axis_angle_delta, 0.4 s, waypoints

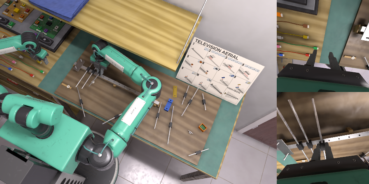R 524 56 87, -24 -1 -97, 0 -100 1, 15. L 412 384 122, 1 0 -100, 1 -100 0, 40. Base. Camera 8 -413 1343, 37 15 -92, 45 -89 4

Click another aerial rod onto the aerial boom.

right position: 0.2 1.2 -0.7; rotation: 0.86 -0.50 -0.10 0.2; gripper: 0.0
left position: 0.0 0.0 0.0
base: 0.0 0.0 0.0
